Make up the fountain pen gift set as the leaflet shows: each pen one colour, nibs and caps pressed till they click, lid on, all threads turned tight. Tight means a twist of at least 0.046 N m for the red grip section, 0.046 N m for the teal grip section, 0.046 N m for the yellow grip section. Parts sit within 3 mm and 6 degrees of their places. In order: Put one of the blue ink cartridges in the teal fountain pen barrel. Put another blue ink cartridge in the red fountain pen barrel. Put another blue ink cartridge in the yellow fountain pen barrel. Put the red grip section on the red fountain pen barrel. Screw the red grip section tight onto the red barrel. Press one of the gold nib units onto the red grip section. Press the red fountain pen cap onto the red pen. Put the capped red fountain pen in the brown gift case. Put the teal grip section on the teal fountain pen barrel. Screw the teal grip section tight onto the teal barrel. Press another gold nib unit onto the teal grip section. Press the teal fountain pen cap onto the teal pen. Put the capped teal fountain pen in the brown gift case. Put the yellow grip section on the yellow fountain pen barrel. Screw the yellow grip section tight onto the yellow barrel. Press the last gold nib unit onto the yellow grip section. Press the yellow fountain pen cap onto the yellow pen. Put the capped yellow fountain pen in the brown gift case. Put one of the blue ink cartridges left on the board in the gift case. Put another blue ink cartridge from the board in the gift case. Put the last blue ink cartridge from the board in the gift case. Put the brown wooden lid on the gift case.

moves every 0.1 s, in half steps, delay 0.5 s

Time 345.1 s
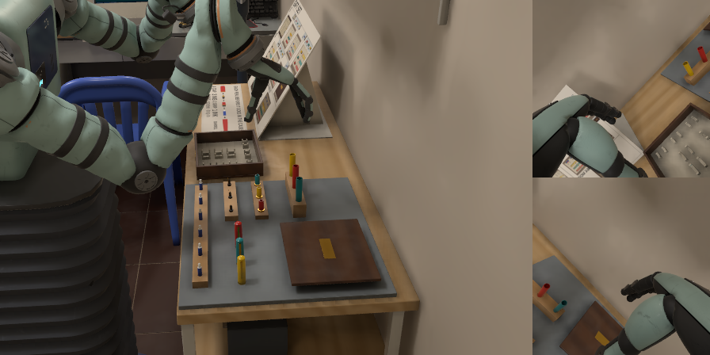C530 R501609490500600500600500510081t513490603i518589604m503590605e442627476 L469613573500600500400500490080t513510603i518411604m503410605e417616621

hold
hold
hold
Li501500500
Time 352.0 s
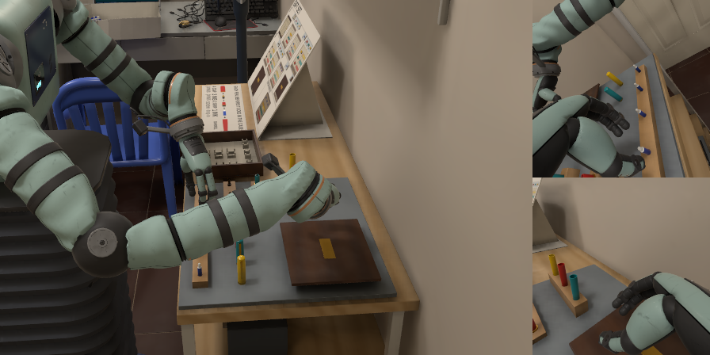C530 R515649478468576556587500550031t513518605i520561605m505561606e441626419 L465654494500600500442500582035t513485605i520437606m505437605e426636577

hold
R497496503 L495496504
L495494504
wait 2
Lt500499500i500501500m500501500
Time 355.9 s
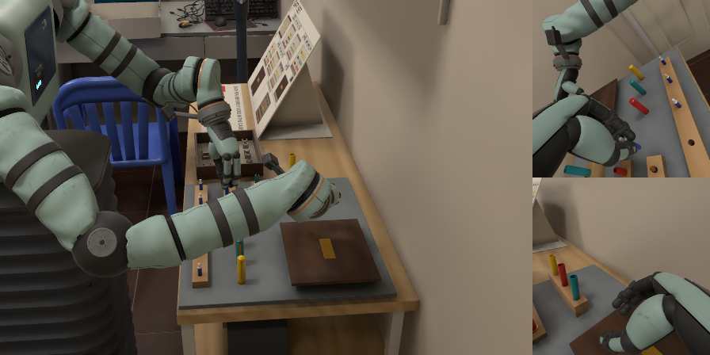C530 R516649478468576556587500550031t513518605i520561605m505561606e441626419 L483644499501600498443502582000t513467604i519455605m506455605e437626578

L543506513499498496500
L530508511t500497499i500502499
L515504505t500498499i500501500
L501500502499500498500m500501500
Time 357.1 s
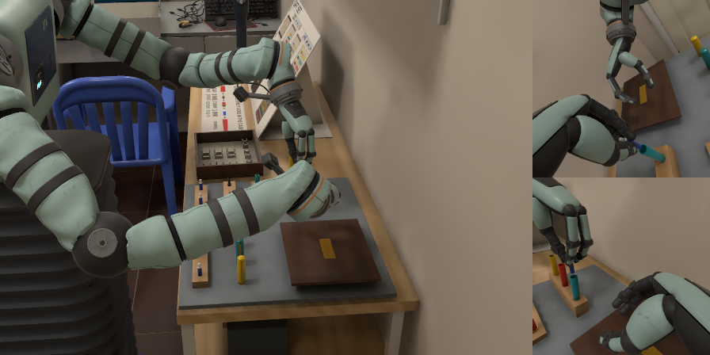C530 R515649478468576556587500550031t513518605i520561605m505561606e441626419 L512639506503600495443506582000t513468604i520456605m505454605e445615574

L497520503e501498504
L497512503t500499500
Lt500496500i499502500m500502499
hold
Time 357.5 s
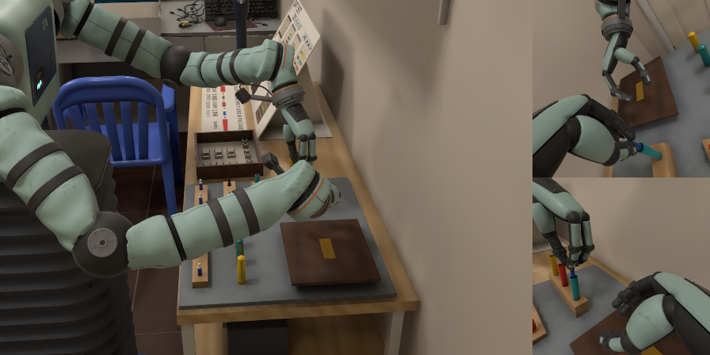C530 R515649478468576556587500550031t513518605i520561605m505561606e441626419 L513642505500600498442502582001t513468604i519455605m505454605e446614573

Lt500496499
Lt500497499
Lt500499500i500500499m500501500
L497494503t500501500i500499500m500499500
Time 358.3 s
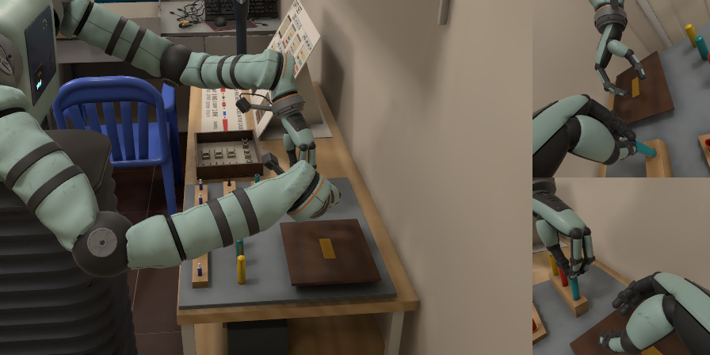C530 R515649478468576556587500550031t513518605i520561605m505561606e441626419 L513645505501600498442502582000t513467604i520455606m505455605e446614573

L490474503t500511500i500488500m500489500
L476458502t500514500i500485500m500486500
L440470504m500489500
L403490507503500500500
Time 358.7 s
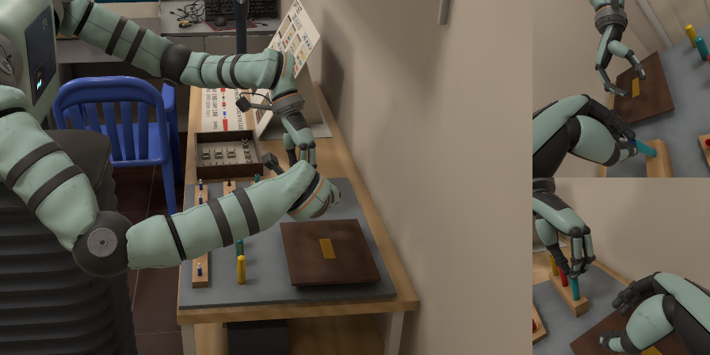C530 R515649478468576556587500550031t513518605i520561605m505561606e441626419 L513645505501600498442502582003t513469605i520453605m505453605e446614573

L383510508
L379524506
L387540507
L400552506e444552524
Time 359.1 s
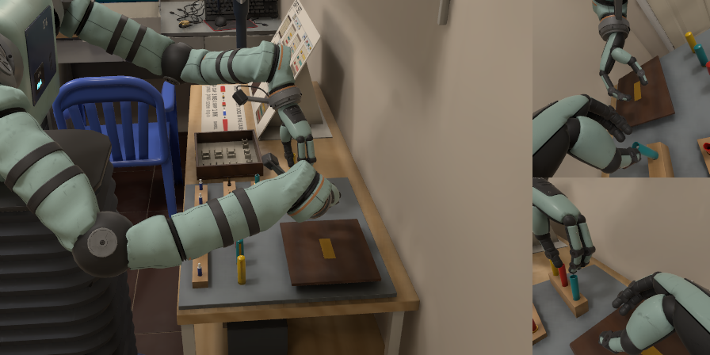C530 R516649478468576556587500550031t513518605i520561605m505561606e441626419 L509639505501600498442502582027t513481605i520440605m505441605e445614578

L416550503503502503500e449546515
L430540502
L446530502
L460522503
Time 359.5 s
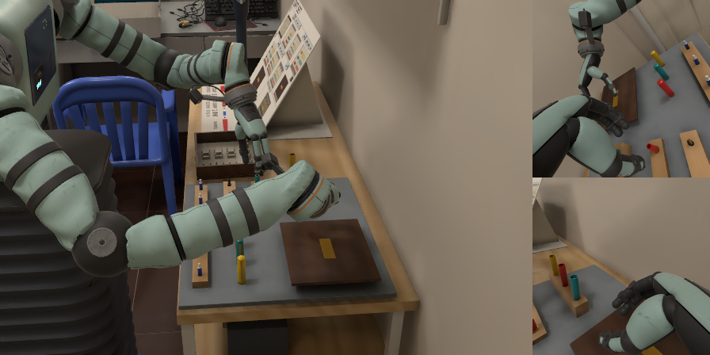C530 R515649478468576556587500550031t513518605i520561605m505561606e441626419 L484643507502600499442502582035t513485605i520436605m505437605e435624588

L479510503
L491502502
hold
hold
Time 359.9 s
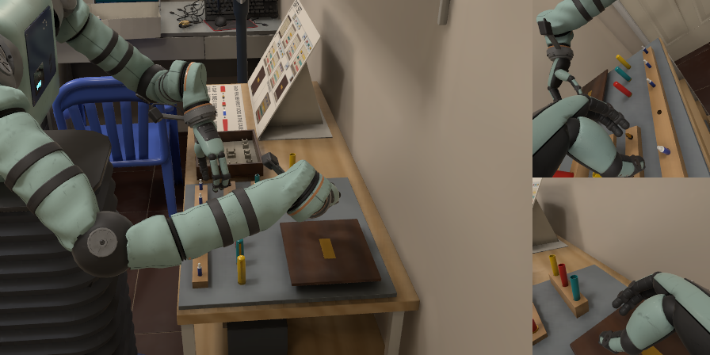C530 R515649478468576556587500550031t513518605i520561605m505561606e441626419 L467653508501600500443500582035t513485605i520436605m505437605e425633592

L500502500t500496500i500503500m500503500
L500510500498498501500t500494500i500505500m500505500
L498512501t500494500m500505500
L498512501t500495500i500505500m500505500
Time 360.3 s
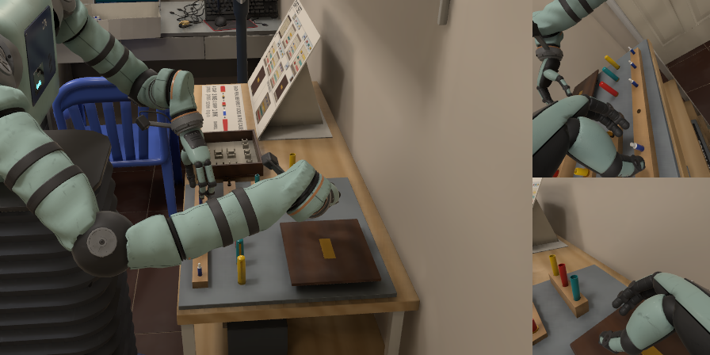C530 R515649478468576556587500550031t513518605i520561605m505561606e441626419 L463656508500600500443500582035t513485605i520436605m505437605e423634592

L498510501t500495500i500505500m500505500
L498508501t500496500i500505500m500505500
L498508501t500496500i500505500m500505500
L498506501t500495500i500505500m500505500
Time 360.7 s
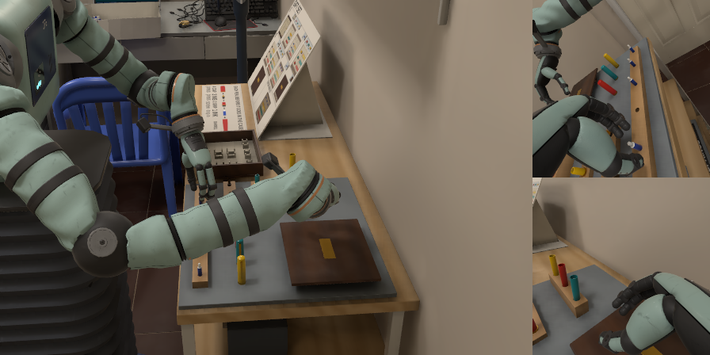C530 R515649478468576556587500550031t513518605i520561605m505561606e441626419 L463658508500600500442500582027t513480605i520440605m505441605e422635592

Lt500495500i500505500m500505500
Lt500495500i500505500m500505500
Lt500498500i500502500m500501500
Lt500495499i500503499m500503499
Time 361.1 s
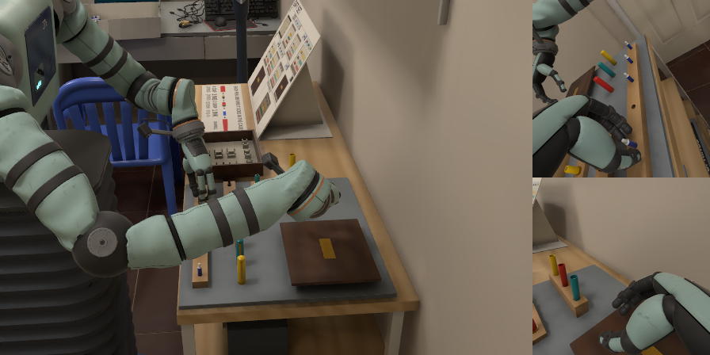C530 R515649478468576556587500550031t513518605i520561605m505561606e441626419 L463661508500600500442500582016t513475605i520446605m505446605e421636592

Lt500498500i500502500m500502500
Lt500497499i500502499m500502499
Lt500494498i500503499m500503499
Lt501491497i499504499m500504498
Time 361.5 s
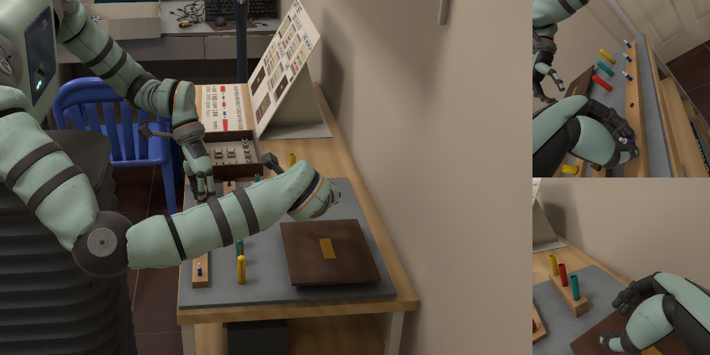C530 R515649478468576556587500550031t513518605i520561605m505561606e441626419 L463661508500600500442500582006t513470605i520451606m505452606e421636592

hold
Lt500494498m500504498
L497494500i499504498
L497476500
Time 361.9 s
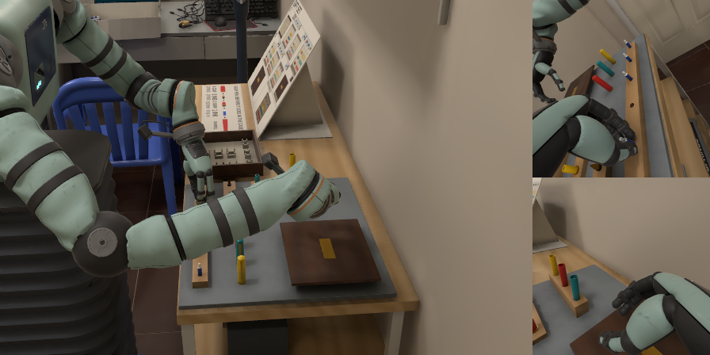C530 R515649478468576556587500550031t513518605i520561605m505561606e441626419 L463661508500600500442500582001t513467604i520454605m505453605e421636592

L501456502i500503499
L521444506
L547440512
L572446517497500500500e541462499
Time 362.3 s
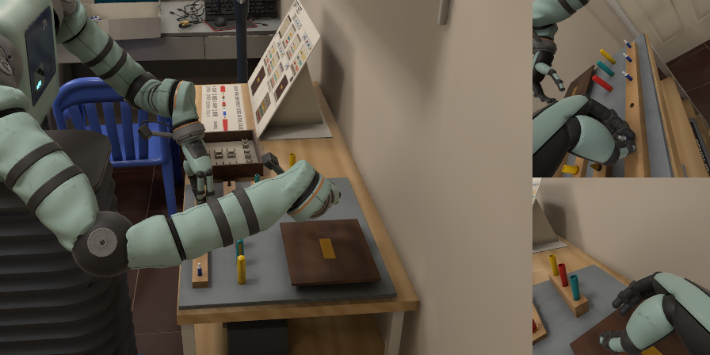C530 R515649478468576556587500550031t513518605i520561605m505561606e441626419 L463661508500600500442500582000t513466604i519454605m506454605e421636592

L590452523496500498500e539464496
L596456523497500497500
L596458523496500495500
L589462521m499503499
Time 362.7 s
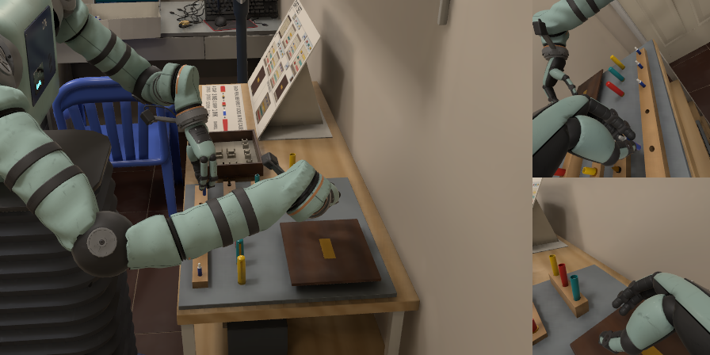C530 R515649478468576556587500550031t513518605i520561605m505561606e441626419 L469650510500600500442500582000t513466604i520455605m506454604e428630593

L579472519497500497500t500495498
L568488518497500497500i499502499
L556500516
L542506512499500496500
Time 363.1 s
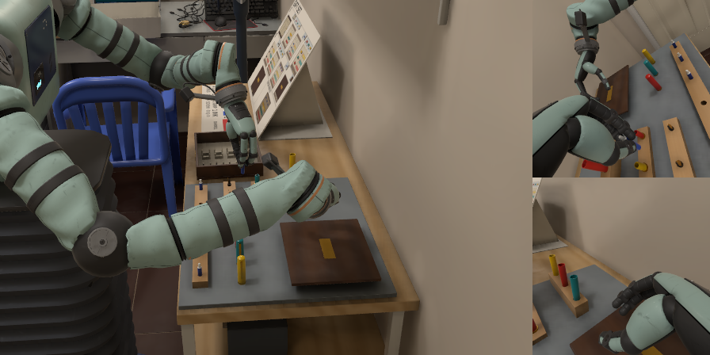C530 R515649478468576556587500550031t513518605i520561605m505561606e441626419 L490641514501600497442503582000t513466604i520455605m506454604e437621591

L531508508
L515504505
L503500503t501495498
Li499503499
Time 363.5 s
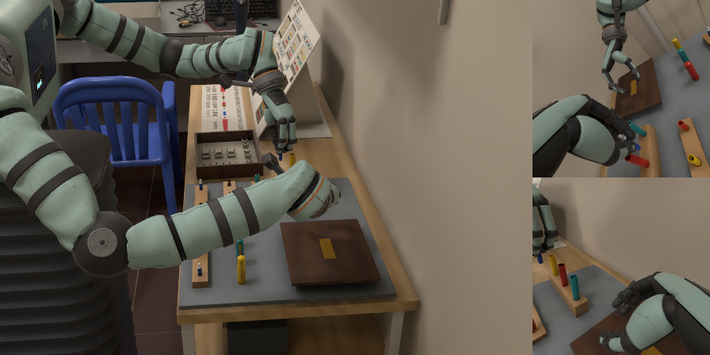C530 R515649478468576556587500550031t513518605i520561605m505561606e441626419 L507638517501600495443505582000t513465603i520455605m505455604e443615587

hold
L497498503499498498500
L498502504490498498500
L497508505485500497500
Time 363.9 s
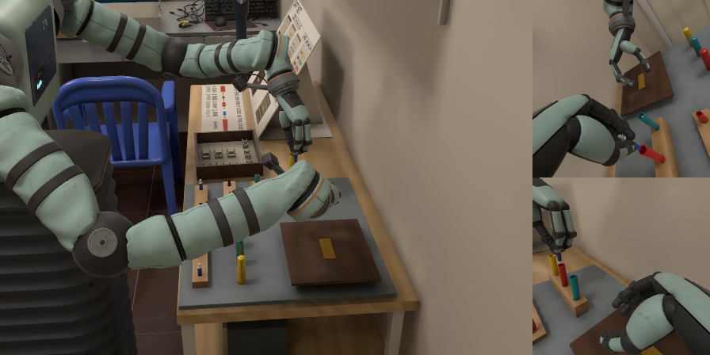C530 R515649478468576556587500550031t513518605i520561605m505561606e441626419 L511639518503600495443506582000t513465603i520454605m505455604e444614586

L497512505490500498500
L497514503
L497520500
L497520500
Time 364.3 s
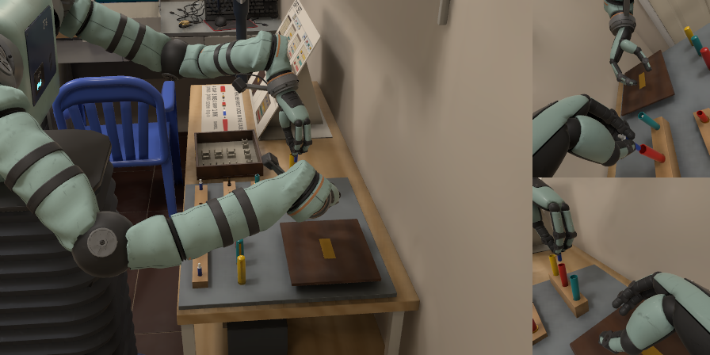C530 R515649478468576556587500550031t513518605i520561605m505561606e441626419 L511640518504600492442509581000t513465603i519454605m505455604e443615586

L497510500
hold
hold
hold
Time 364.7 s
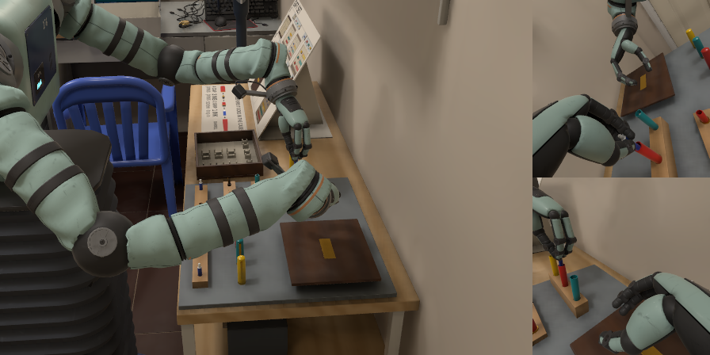C530 R515649478468576556587500550031t513518605i520561605m505561606e441626419 L511644519504599488442513581000t513465603i519454605m505455604e440619587

Lt500497499i500502499m500501499
L498496501t500506501i501494501m501493501
L498494501t500516501i501485500m501484501
Lt500519501i501485500m501482501
Li501485499m500484500
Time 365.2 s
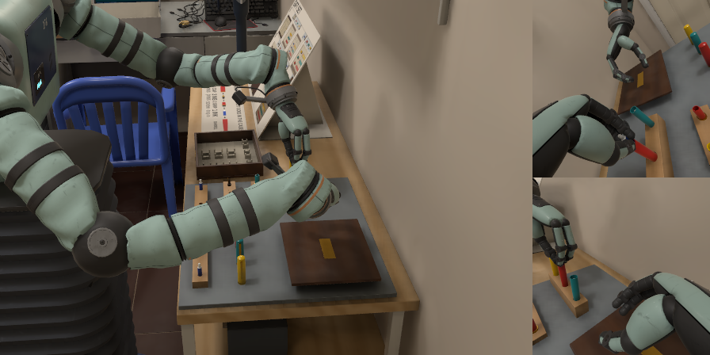C530 R515649478468576556587500550031t513518605i520561605m505561606e441626419 L511645519505599488442513581000t513465603i519454605m505455604e440619587

L496492501i499491500
L489474502i499497500m500498500
L476458502m500501500e501494510
L441468505504502502500e485506526
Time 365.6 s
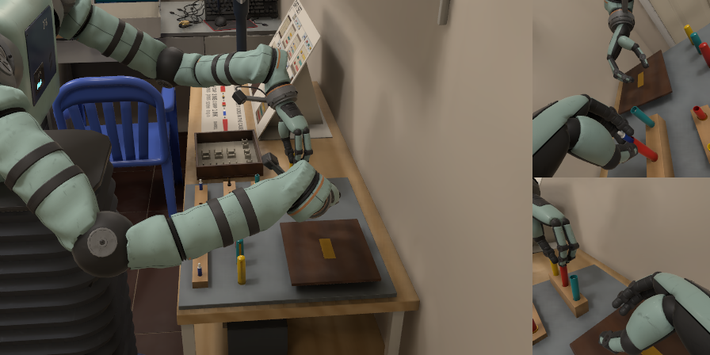C530 R515649478468576556587500550031t513518605i520561605m505561606e441626419 L511645519505599488442513581021t513476604i521443605m506443605e440619587

L403488507507502505500m500501500e469518540
L386508508507500505500
L380524508508500503500
L387542507510502505500
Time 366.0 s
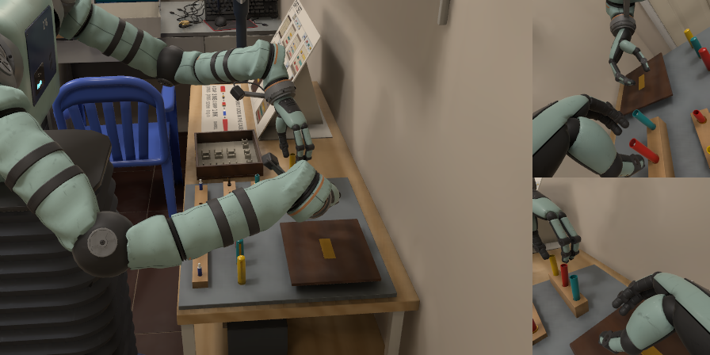C530 R515649478468576556587500550031t513518605i520561605m505561606e441626419 L509640519505599488442513581036t513484604i520435605m506435605e440619588

L400552506508502506500e443536523
L417548505e446536514
L432540503504502505500e455526512
L446532504505502503500
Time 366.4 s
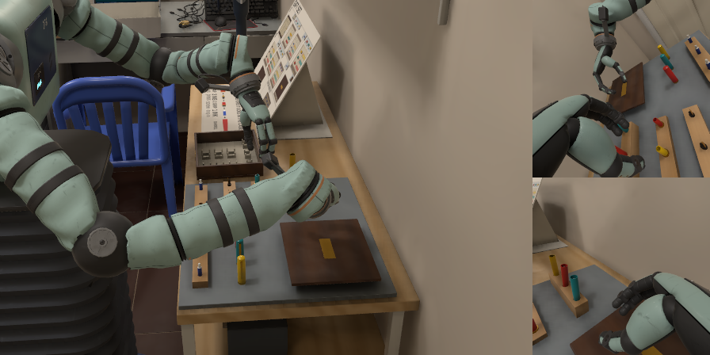C530 R515649478468576556587500550031t513518605i520561605m505561606e441626419 L486642521503600493442507581036t513485604i520436605m506436605e430624598

L460520503
L477510501501500502500
L493502501
hold
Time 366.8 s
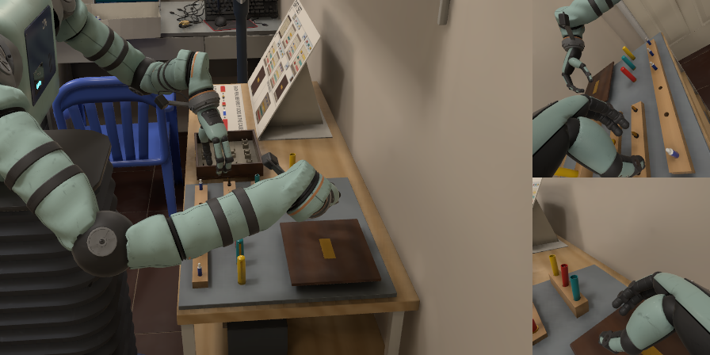C530 R515649478468576556587500550031t513518605i520561605m505561606e441626419 L467652522501600498443502582036t513485604i520436605m506436605e418631603

hold
hold
hold
L498502501t500496500i500504500m500505500
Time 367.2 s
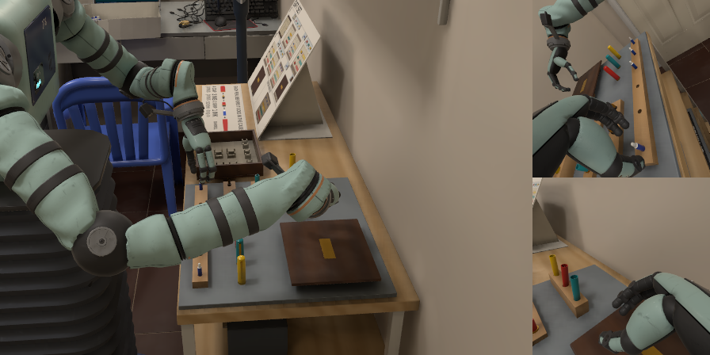C530 R515649478468576556587500550031t513518605i520561605m505561606e441626419 L462656523500600499443501582036t513485604i520436605m506436605e415633604

L498510501
L499512498t500496500i500504500m500505500
L499512498t500497500i500504500m500505500
L497510500502498499500t500497500i500504500m500505500
L497508500t500497500i500504500m500505500
L497506500500500500500t500497500i500504500m500505500
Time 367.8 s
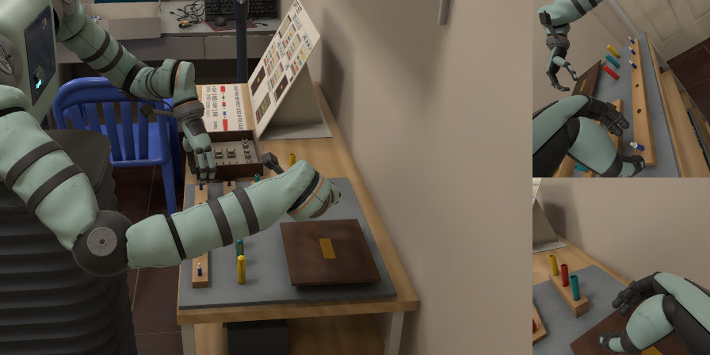C530 R515649478468576556587500550031t513518605i520561605m505561606e441626419 L462657523500600499443500582033t513483604i520438605m506438605e414633604

L498504501t500497500i500504500m500505500
L498502501t500496500i500504500m500505500
Li500504500m500505500
Lt499496500i500504500m500504500
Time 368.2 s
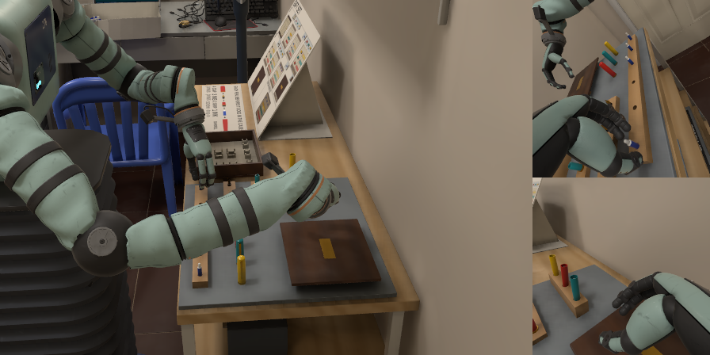C530 R515649478468576556587500550031t513518605i520561605m505561606e441626419 L462660523500600500442500582023t513480604i520442605m506444605e413635603

Lt499496500i500504500
Lt500496500i500504500
Lt500496500i500503500
Lt500496500
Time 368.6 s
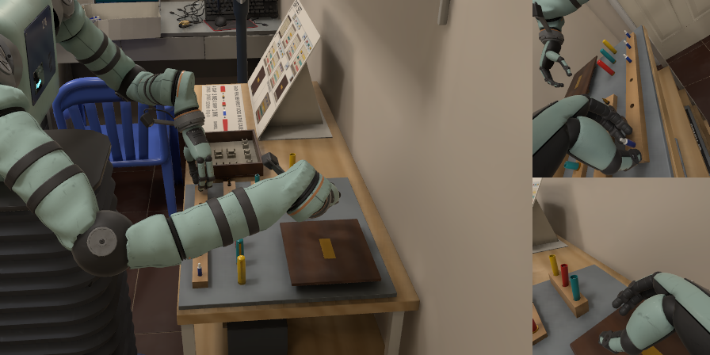C530 R515649478468576556587500550031t513518605i520561605m505561606e441626419 L462661523500600500442500582015t513476604i520447605m506450605e412635603

Lt500497499m500502499
Lt500499500i500501500m500501500
Lt500498500
Lt500494499i499503499m500503499
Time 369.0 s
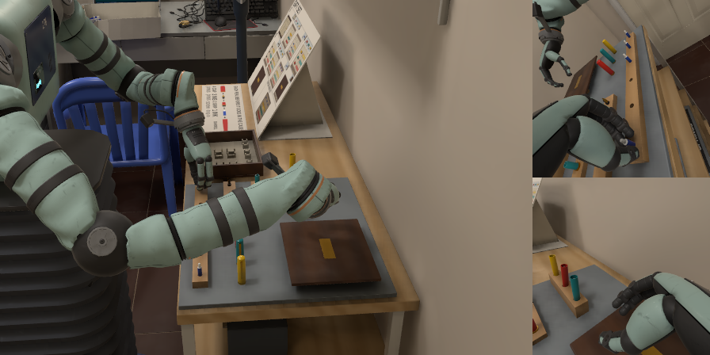C530 R515649478468576556587500550031t513518605i520561605m505561606e441626419 L462661523500600500442500582006t513472604i520452605m505453605e412635603

Lt500496499i500502499m500502499
Lm500503499
hold
Lt500497499i500501500
